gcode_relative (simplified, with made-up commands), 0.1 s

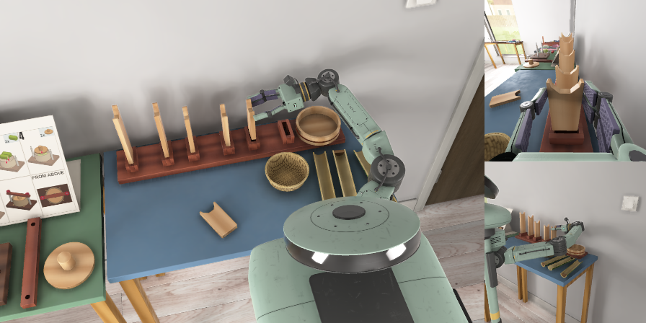R 817 40 185, -1 97 -23, 100 1 0, 61. Base. Camera -281 249 1341, 61 -8 -79, -19 -98 -5

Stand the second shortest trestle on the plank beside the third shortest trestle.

G91 G1 X0.5 Y0.1 Z-0.2 A0.0 B0.0 C0.0 S51.3
